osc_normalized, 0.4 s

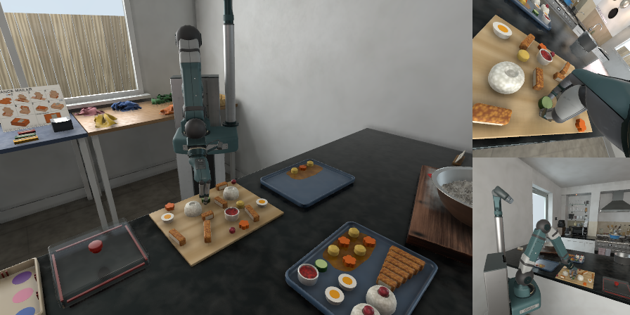R 523 64 23, 0 -2 -100, 99 14 0, 13, tips 15 27 125, 15 68 126, 6 43 74. Base. Camera 1297 139 523, -91 4 -42, 5 100 -1

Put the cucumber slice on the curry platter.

[-0.006, 0.008, 0.108, 0.001, 0.000, 0.008, 1.00, 0.000, 0.022, -0.005, 0.005, -0.012, -0.006, 0.001, -0.002, -0.023, 0.000, 0.000, 0.000]
